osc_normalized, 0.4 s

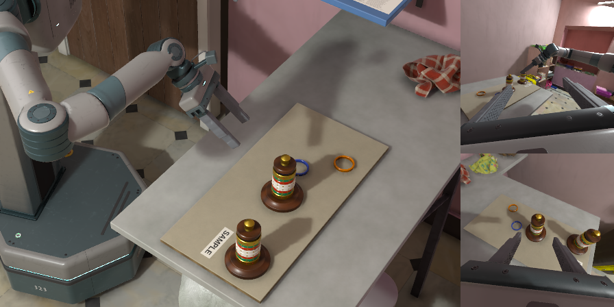R 680 -269 219, 67 0 -74, 0 -100 0, 80. L 498 147 319, 21 -98 -7, -92 -22 32, 128. Camera 988 -1554 1510, -17 67 -72, 97 26 1

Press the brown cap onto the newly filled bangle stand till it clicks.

done
